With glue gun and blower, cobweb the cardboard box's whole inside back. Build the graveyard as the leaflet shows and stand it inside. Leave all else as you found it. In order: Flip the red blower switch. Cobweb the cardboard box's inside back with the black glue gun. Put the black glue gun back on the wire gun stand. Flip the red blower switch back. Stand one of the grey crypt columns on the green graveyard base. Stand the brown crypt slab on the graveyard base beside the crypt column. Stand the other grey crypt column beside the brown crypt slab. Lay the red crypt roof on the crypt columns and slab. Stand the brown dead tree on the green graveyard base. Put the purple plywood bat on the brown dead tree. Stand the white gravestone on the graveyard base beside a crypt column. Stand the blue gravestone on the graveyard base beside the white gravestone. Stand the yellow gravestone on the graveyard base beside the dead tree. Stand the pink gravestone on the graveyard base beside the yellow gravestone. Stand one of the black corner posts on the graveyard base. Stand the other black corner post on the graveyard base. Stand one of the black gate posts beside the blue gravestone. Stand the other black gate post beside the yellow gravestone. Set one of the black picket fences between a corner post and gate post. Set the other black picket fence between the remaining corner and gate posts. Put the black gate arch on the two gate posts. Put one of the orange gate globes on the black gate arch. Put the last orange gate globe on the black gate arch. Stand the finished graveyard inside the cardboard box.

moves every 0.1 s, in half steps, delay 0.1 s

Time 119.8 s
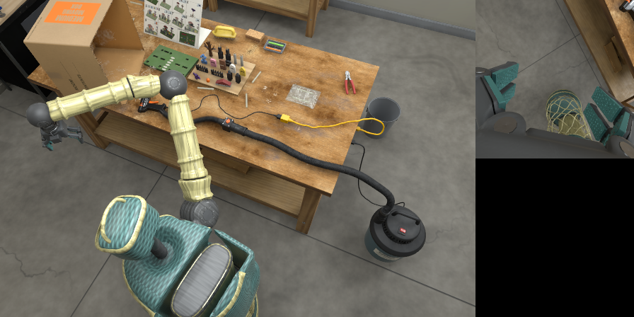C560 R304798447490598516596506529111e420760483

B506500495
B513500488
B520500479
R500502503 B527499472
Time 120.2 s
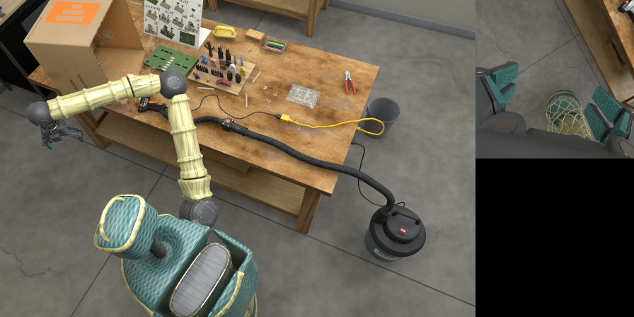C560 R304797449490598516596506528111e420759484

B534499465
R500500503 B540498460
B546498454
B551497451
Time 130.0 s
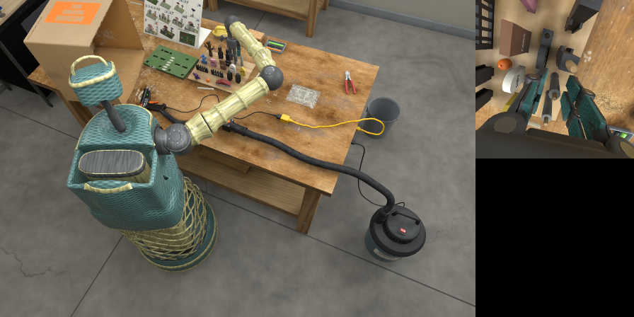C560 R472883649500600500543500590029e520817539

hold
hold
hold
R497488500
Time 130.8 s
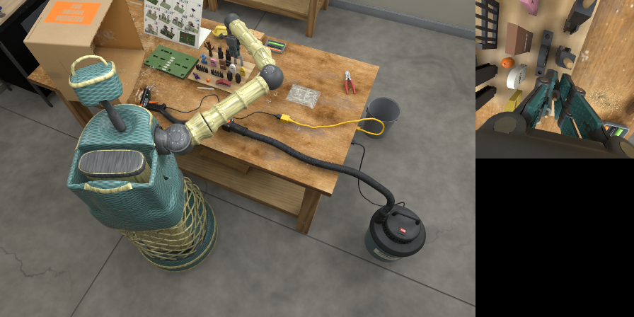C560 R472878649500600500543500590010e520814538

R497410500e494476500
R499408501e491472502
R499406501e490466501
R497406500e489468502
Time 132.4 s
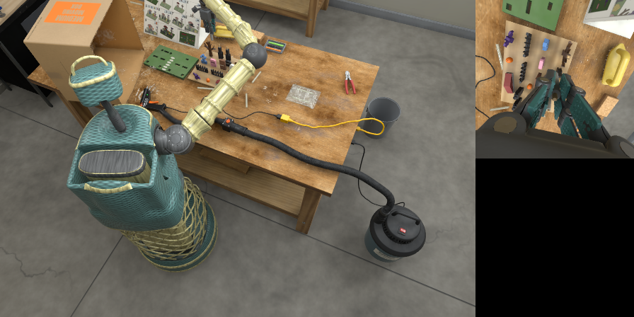C560 R434842659500600500545500590010e497796559

R394530528500502500500e440500553
R394532528500502500500e435504556
R394532528501502501500e435502550
R395532527501502501500e432504550
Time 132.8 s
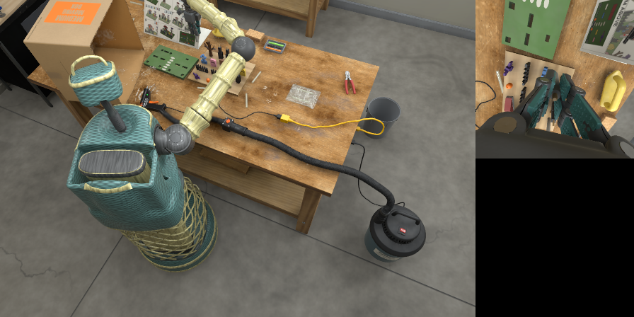C560 R411849665500600499546500589010e483796571

R397530525e429508550
R399530526500502500500e428510546
R405528526e428510543
R415524522e437510535
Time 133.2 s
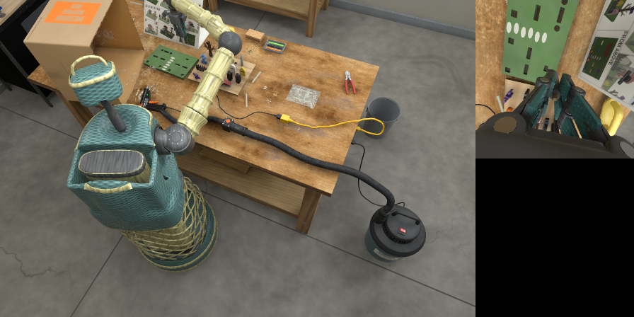C560 R392855670500600499547501588010e470798579

R425520519e443510529
R438520515e452512524
R448518514
R461522511
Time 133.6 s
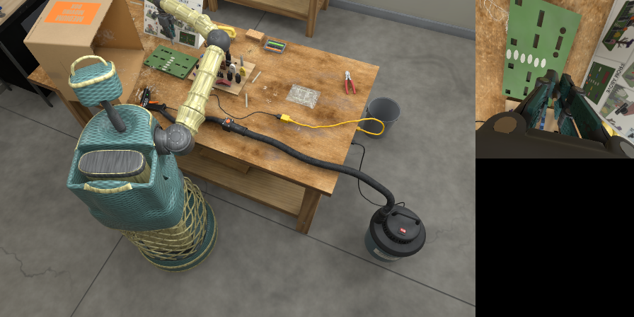C560 R374860675500600499547501588010e455800587

R473528506
R486540502
R496550501e503526506
R500550500e507528505
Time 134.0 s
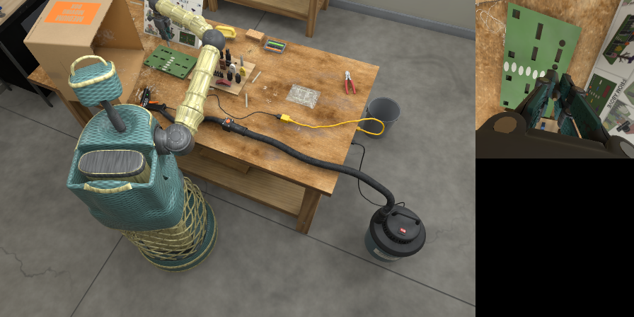C560 R369867676500600499547500588010e452804589

R500544500e505522503
R499532499
R499520499
hold
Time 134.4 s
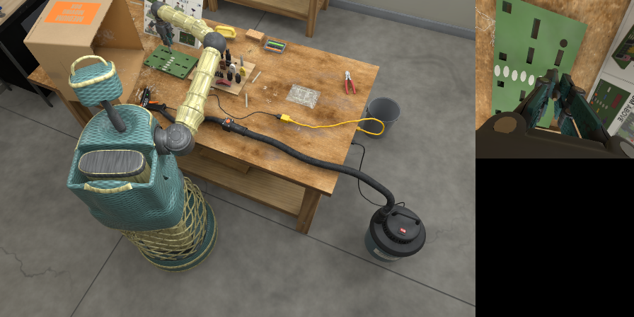C560 R369876676500600499547501588010e453807590

hold
hold
R497502500
R496506501503502500500
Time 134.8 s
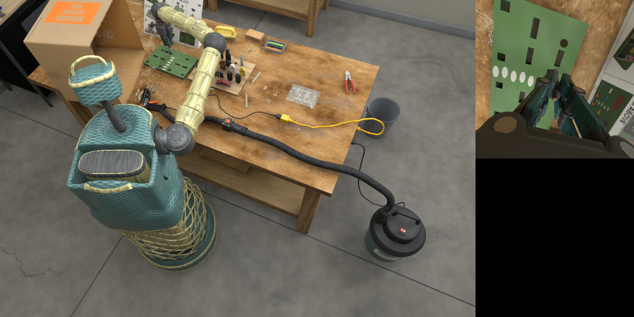C560 R369877676500600499547500588010e453808590

R496510501
hold
R500502500
R500504500
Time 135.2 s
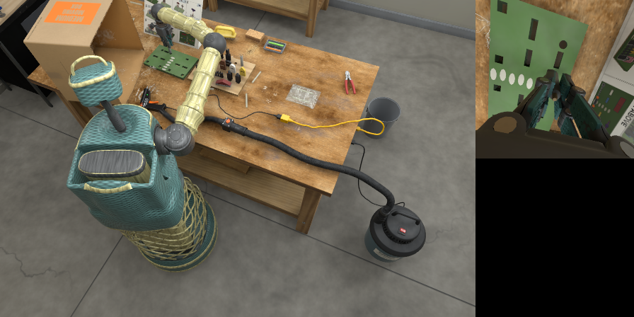C560 R369878676500600501548499588010e453808590

R500510500
R500512500
R500512500
R500514500
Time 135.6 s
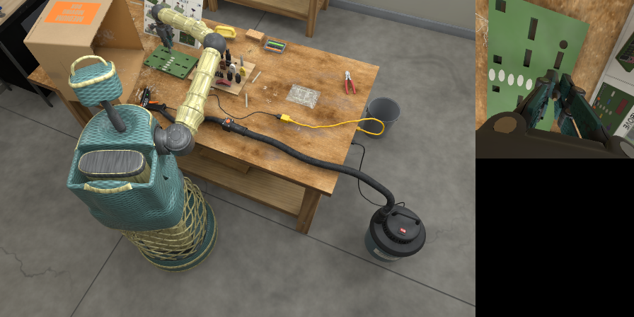C560 R369880676500600500548500588010e452808590

R500516500
R500512500
R500508500e500510503
R500506500e501508501
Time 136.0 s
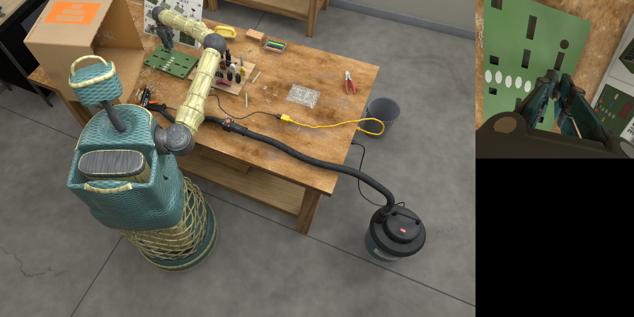C560 R369883676500600501548499588010e453809591

Re501506501
hold
hold
R499500499500500500519
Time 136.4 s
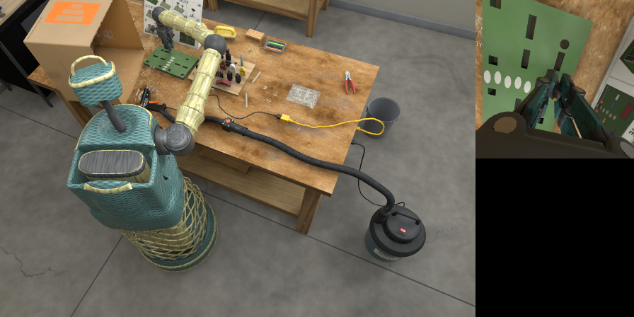C560 R369883676500600501548500588010e453811591

hold
hold
hold
hold
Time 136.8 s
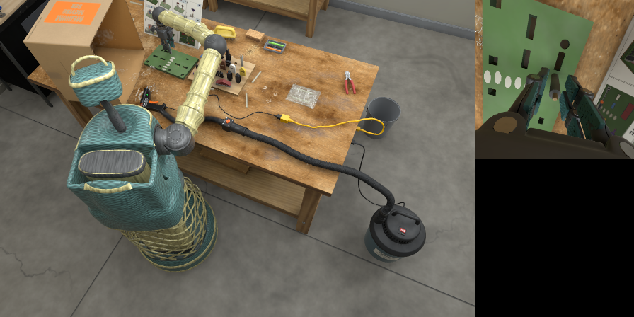C560 R369883676500600500548500588030e453811591

hold
R500494500
R500486500
R500470500
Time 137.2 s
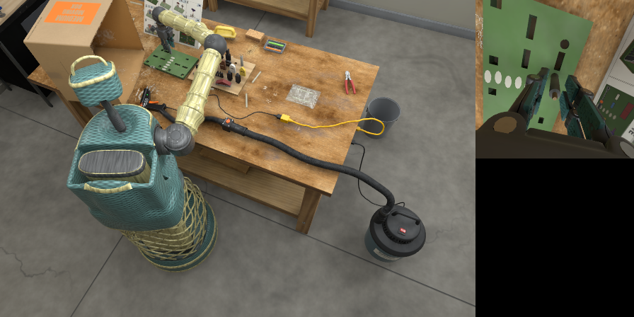C560 R369883676500600501548500588030e453811591

R499452499
R504440496e505478493
R515438492
R535450485500498500500
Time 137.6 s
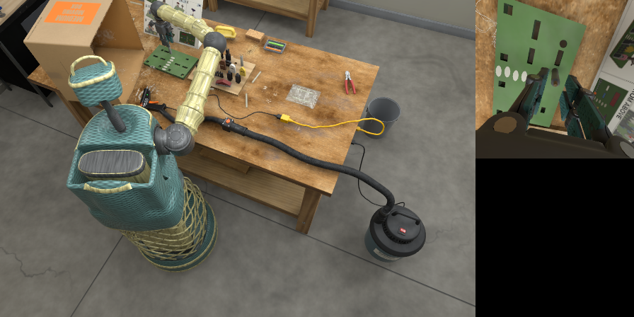C560 R369872676500600501548500588030e453806589

R555466475
R574482466e571490466
R589494461500498500500e584500459
R596502457e588500454
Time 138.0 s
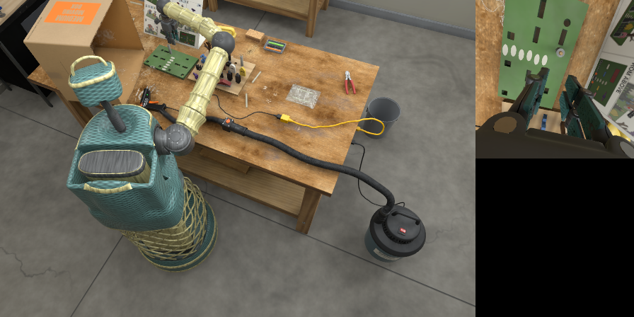C560 R385866669500600501547499588030e469802581

R597504456497498500500e586502450
R595504456497498500500e582504448
R596504457499498499500e582506442
R597504456500498500500e578510443
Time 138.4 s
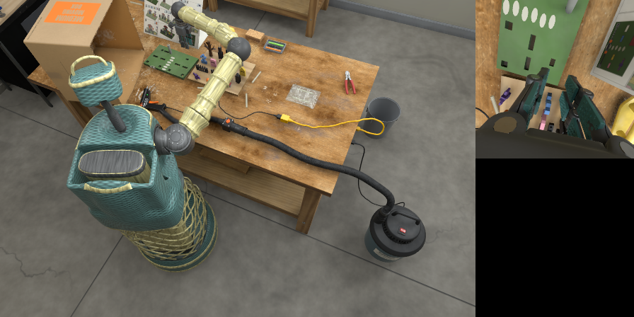C560 R404867661500600501546499589030e483802573

R596502454500498500500e576512440
R596502454499498499500e570512440
R593504457499496499500e564512440
R587504459e560512438
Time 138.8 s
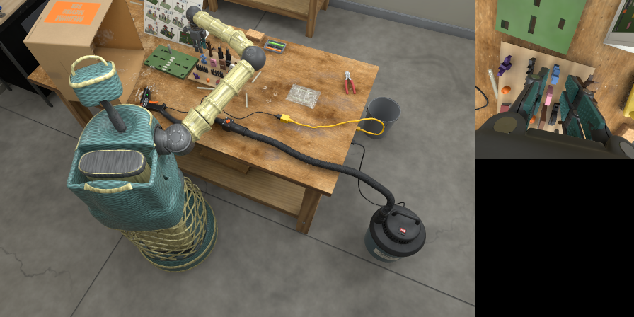C560 R427868650500600501544499590030e504805556

R581502462e553512442
R573500467e545512449
R563500471
R551504476
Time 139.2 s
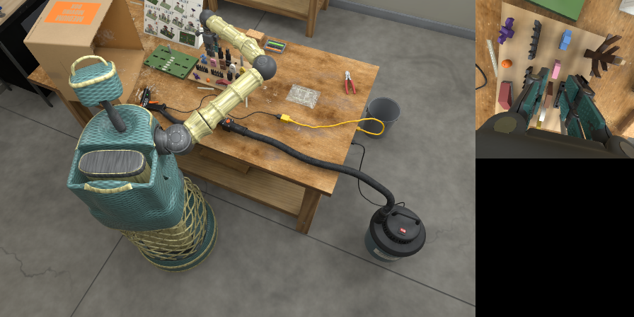C560 R444868643500600501543499590030e514808544

R541506480
R531510486
R519514491
R509516495
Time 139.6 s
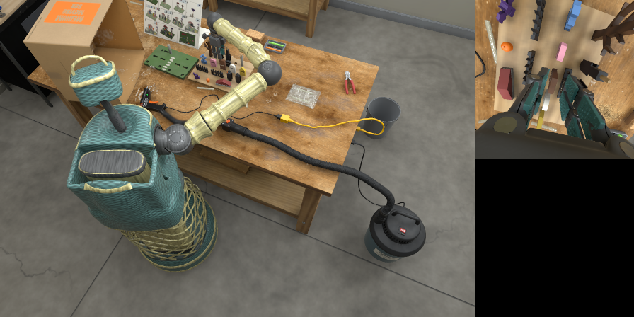C560 R451870640500600501543499590030e518809539

R503514497
R501510499
hold
hold
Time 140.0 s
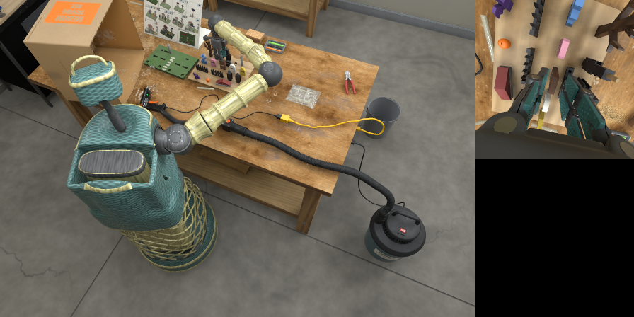C560 R452873639500600501543499590030e519810539

hold
R497508500e500510503
R499518501
R500532500
R500538500
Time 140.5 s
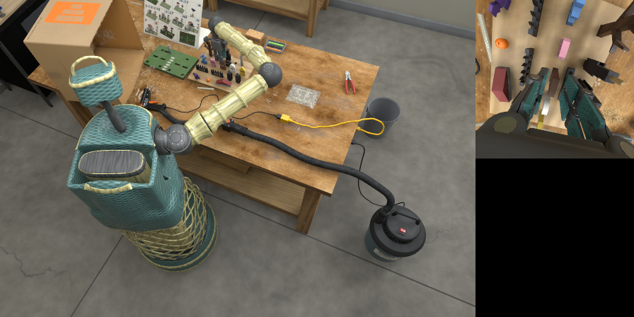C560 R452876639500600501543499590030e519812539

R499534499
R499524499
R499512499
hold
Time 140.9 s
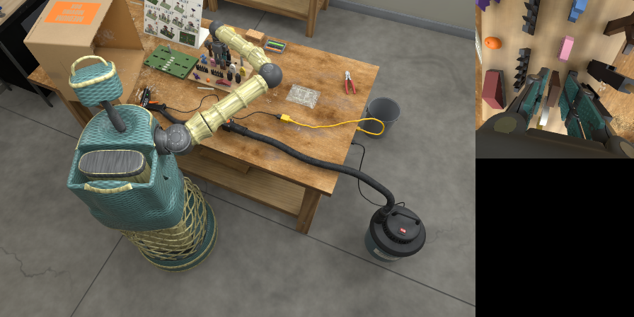C560 R452883639500600501543499590030e519813540

hold
R497500500500500500477
hold
hold
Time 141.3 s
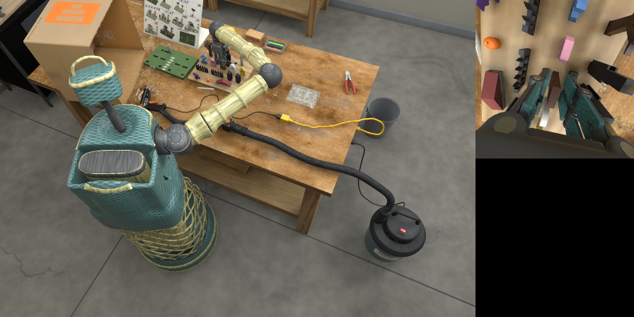C560 R451883639500600501543499590011e519813540

R500498500
hold
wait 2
R499490499
R499478499
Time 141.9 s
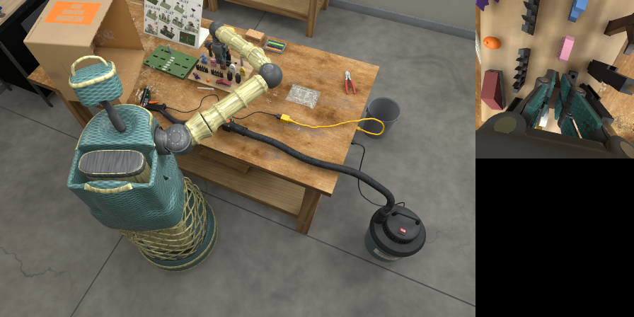C560 R452882639500600501543499590011e519813539

R497458500e500490497
R497442500e497488500
R496428501e496480498
R494424503e491474502
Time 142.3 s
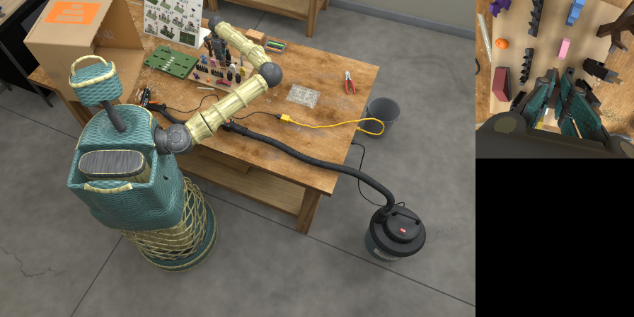C560 R451873639500600501543499590011e519811539

R480430510e484472515
R459444518
R436462528
R419478538
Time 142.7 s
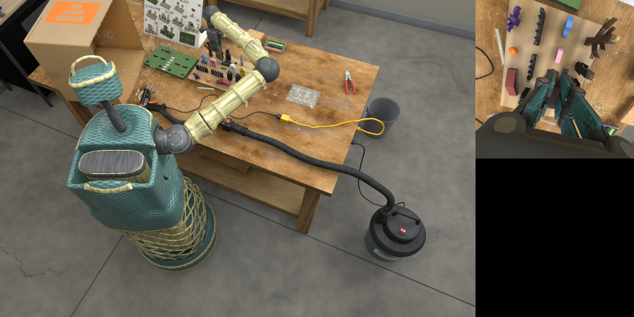C560 R446859642500600501543499590011e515806542

R407486543500502500500e441482566
R404490543e437486567
R401492543500502500500e434486564
R401492543e430484563
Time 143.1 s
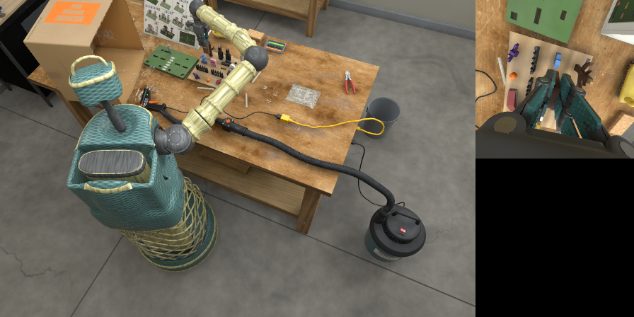C560 R426856651500600500544500590011e503801555

R403490544501502501500e427484560
R403490544501502501500e424490560
R403492544e422492557
R403492544500502500500e419494554
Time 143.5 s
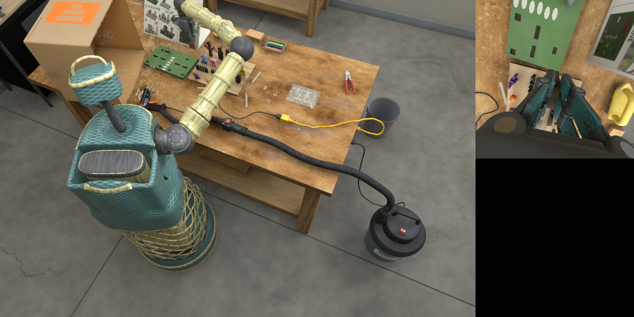C560 R405854660500600500546500589011e487798569

R403490544e414490550
R404490543503502500500e414494548
R407492540503502500500e417498542
R414494539e417500539
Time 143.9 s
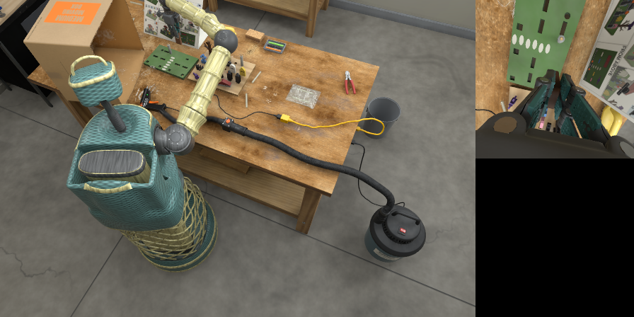C560 R382852671500600500547500588011e463796582

R422494535e422500533
R430494530e429500526
R440492526e438500521
R451496523e448504517
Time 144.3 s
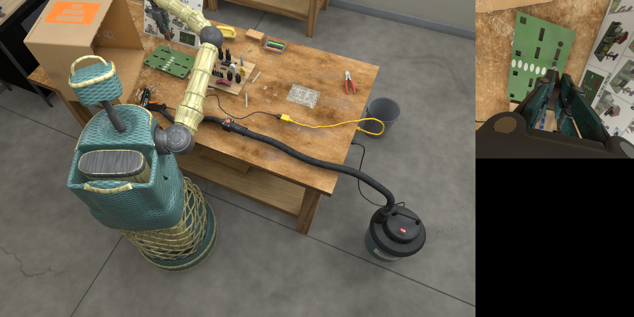C560 R368851677500600500547500588011e450796587

R464506516e462510515
R472518511
R485528508
R491540502500502500500
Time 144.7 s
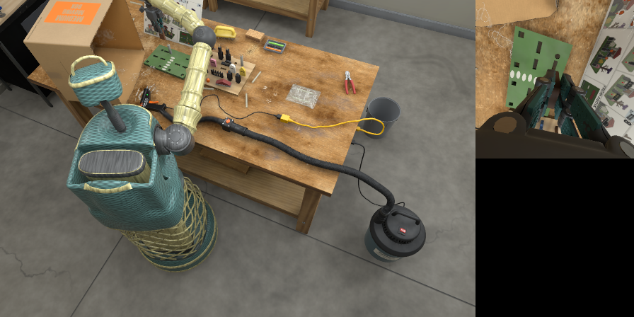C560 R360855681500600500547500588011e440799591

R496550501
R499554501e507526505
R500556500e510530505
R501554499e508528506
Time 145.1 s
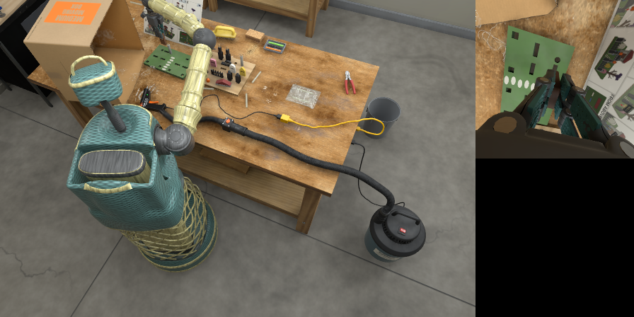C560 R359866681500600500548500588011e441804592

R499550499
R499542499
R499530499
R500518500
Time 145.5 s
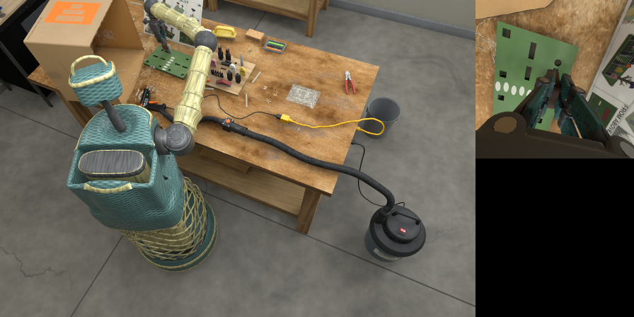C560 R359875681500600500548500588011e441807593

hold
hold
hold
R499502499
R500506500
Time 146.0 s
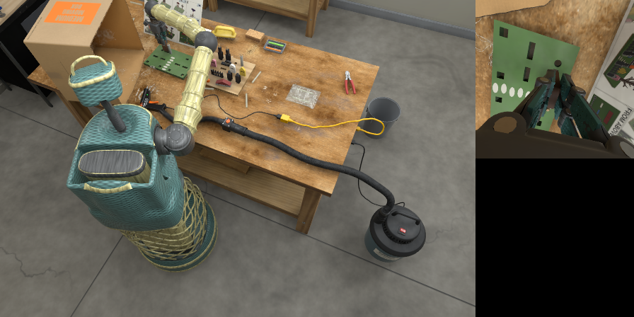C560 R359876681500600500548500588011e441808593

R500510500
R500512500
R500512500
R500510500
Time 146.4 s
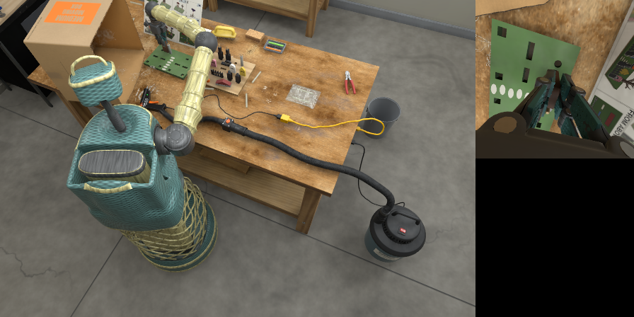C560 R360878681500600500548500588011e442809594

R500510500e504508499
R500510497e506512500
R501510499
R500510500
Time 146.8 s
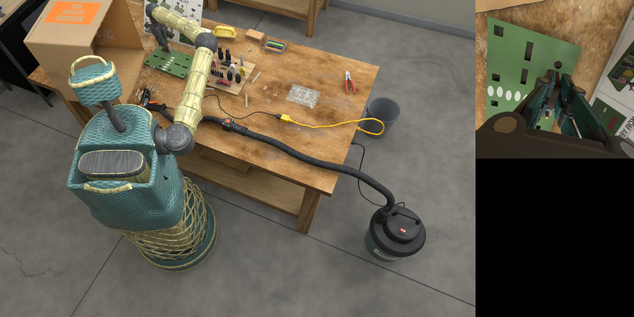C560 R360881681500600500548500588011e442811594

R499510499
R499506499
hold
hold
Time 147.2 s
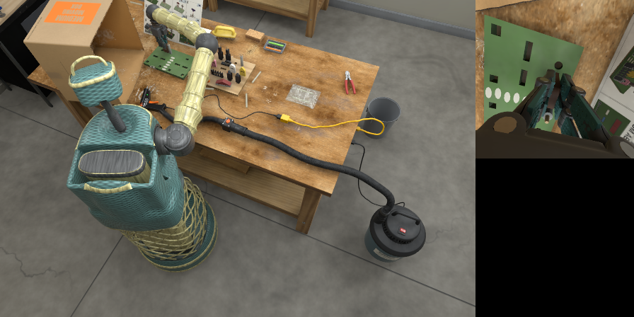C560 R360883681500600500548500588011e442811594

hold
R500500500501500499515
hold
hold
hold
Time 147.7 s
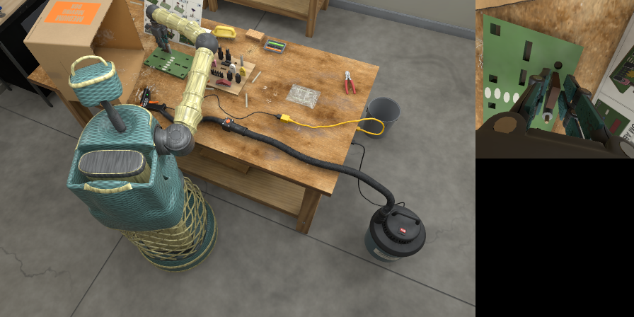C560 R360883681500600500548499588026e442811594

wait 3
R499492501
R500482500
R499462499
R499442499e500478494
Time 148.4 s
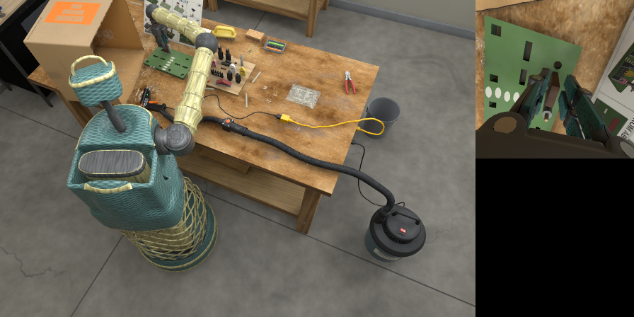C560 R360880681500600501548499588026e442809593

R504428499
R514428495
R533440489
R555456483499498501500e552480477
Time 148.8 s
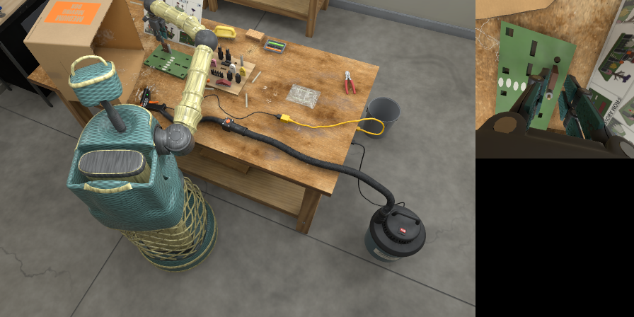C560 R361867681500600501548499588026e443804592

R581474476e577490472
R598488471500498500503e590494465
R604494469e593496460
R605494468e590498457
